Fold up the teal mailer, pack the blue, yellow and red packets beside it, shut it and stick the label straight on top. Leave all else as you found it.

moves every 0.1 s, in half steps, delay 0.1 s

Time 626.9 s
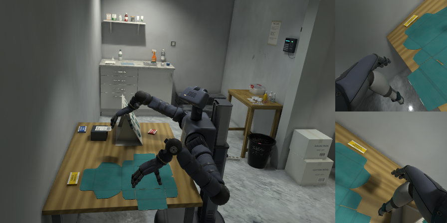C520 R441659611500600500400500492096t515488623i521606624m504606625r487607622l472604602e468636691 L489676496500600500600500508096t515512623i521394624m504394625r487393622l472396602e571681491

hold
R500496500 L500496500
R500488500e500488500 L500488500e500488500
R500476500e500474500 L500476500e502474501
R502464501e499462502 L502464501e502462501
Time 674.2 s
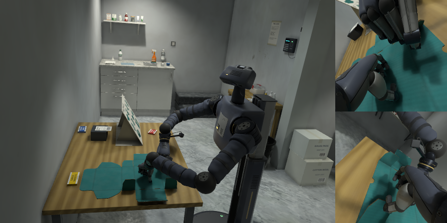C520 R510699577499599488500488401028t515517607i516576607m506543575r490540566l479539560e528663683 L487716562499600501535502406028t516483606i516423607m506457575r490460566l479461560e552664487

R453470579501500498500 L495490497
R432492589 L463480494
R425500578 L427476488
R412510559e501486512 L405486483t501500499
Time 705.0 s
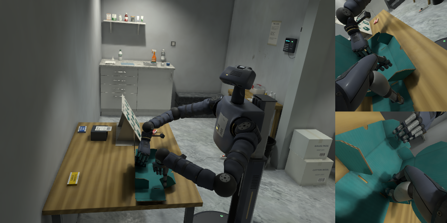C520 R476707589475597496517500401000t517540624i523554626m504549624r488547620l473551609e523657680 L508698539507600502514501401086t515511623i521411625m504410625r488410621l472405607e567652467

Rt493524489i495485493m500496497 Lt500489500i500511500m500512500r500512500l501512501
Lt500489500i500511500m500512500r500512500l500511500
Ri495483492l496498500 Lt500488500i500512500m500512500r500512500l500510499
Rt495521491i498479491m501494497l498498500 Lt500489500i500513500m500512500r500512500l500510500
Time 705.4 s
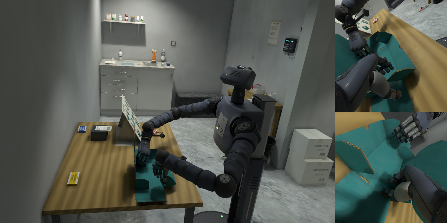C520 R476707589475597496517500401000t516541623i521555626m504550624r488547620l471551609e523657680 L508699539507600502514501401058t515497625i521424626m504425625r488425621l473420610e568652467

Rt496520491i500477489 L497498501t500489500i500508500m500505500r500505500l500511500
Rm501493496l502498500 Lt500488500i500506500m500505500r500504500l500505500
Ri498479490l500499500 Lt500488500m500503500l500505500
Rt495522490i498481491m501495497 Lt500487500l500503500
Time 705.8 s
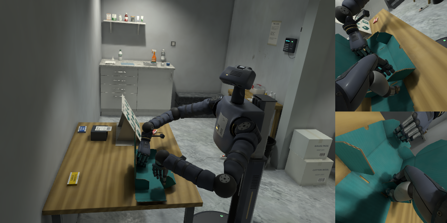C520 R476708589476597496517500401000t516540624i522554626m504549624r488547620l472549609e523657680 L508699540507600502514501401034t515484625i521435626m504435625r488435621l473432609e568652467

Rl501499500 L498500499t500497499i500502499
Lt501490498i500506498m500504499
Ri500480490 Lt500497500i500501500m500501500
Lt501489498i500504499m500503499
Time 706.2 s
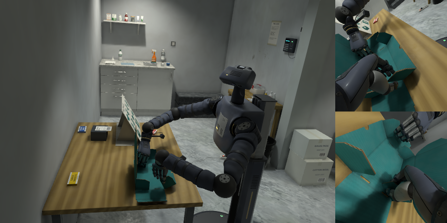C520 R476708588476597496517500401000t515540623i519554626m505550624r488547620l473548609e523657680 L508699539507600502514501401020t515473624i521439625m504438625r488437621l472435609e568652467

Rt497523489i500478490m500493496r500499499 Lt499498501i500502501m500504500r500505500l500505500
Lt499497500i500503500
Rt497524489i498479490 Lt499499501i500503501m500504501r500505500l500505500
Lt500497500i500504500m500504500r500505500l500506500
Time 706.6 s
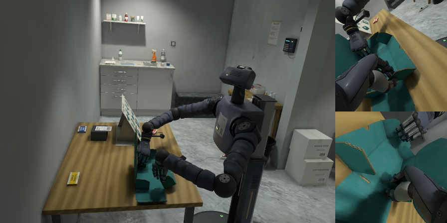C520 R476708589476597496517500401000t515540623i521554626m504550624r488547620l473548609e523657680 L508699540507600502514501401009t515467624i521442625m504442625r488440622l472438609e568652467

Lt500497500i500504500m500505500r500505500l500505500
Ri497481491 Lt500496500i500505500m500505500r500505500l500506500
Lt500496500r500505500
Lt500499500m500501500r500504500l500503500
